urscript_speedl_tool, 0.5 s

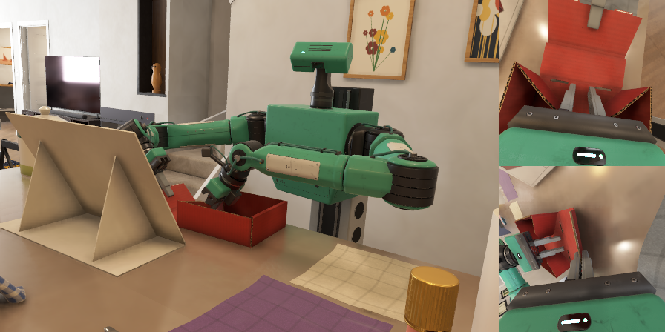R -209 319 1114, 59 72 -36, -62 69 37, 3. L -97 347 1049, -50 82 29, 50 0 87, 25. Base. Camera 1286, 1 20 98, 100 -6 0

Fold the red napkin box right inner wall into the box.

speedl(in_tool([0.000, 0.000, 0.000, 0.00, 0.00, 0.00]), a=5) # right
rq_move(245) # right
speedl(in_tool([-0.008, -0.001, 0.014, 0.00, 0.00, 0.00]), a=5) # left
rq_move(196) # left
set_base([0.000, 0.000, 0.000])
